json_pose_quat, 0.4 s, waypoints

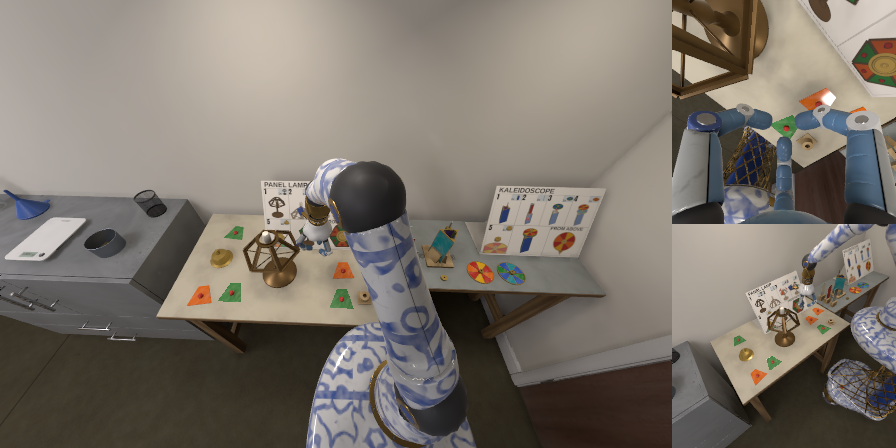R 466 233 188, -2 8 -100, 24 -97 -8, 28, tips 0 -23 132, 19 11 132, -18 11 132. Base. Camera 18 153 833, 66 2 -75, 3 -100 0
{"arm": {"position": [0.466, 0.233, 0.188], "rotation": [0.042, -0.992, -0.119, 0.004], "gripper": 0.028, "thumb": [0.000, -0.023, 0.132], "index": [0.019, 0.011, 0.132], "middle": [-0.018, 0.011, 0.132]}, "base": [0.000, 0.000, 0.000]}

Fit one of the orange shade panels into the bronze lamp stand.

{"arm": {"position": [0.478, 0.174, 0.098], "rotation": [0.021, -0.993, 0.119, 0.009], "gripper": 0.030, "index": [0.020, 0.012, 0.133], "middle": [-0.020, 0.012, 0.133]}}
